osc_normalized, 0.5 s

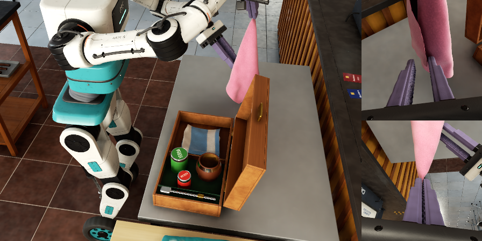R 580 48 404, 22 54 -81, -93 37 0, 2. L 543 100 170, 68 -39 -62, -50 -87 -1, 24. Base. Camera 451 -1074 973, -7 72 -69, 99 10 0

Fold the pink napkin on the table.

[0.000, 0.000, 0.000, 0.000, 0.000, 0.000, 0.93, 0.055, 0.015, -0.019, 0.000, 0.000, 0.000, 1.00, 0.000, 0.000, 0.000]
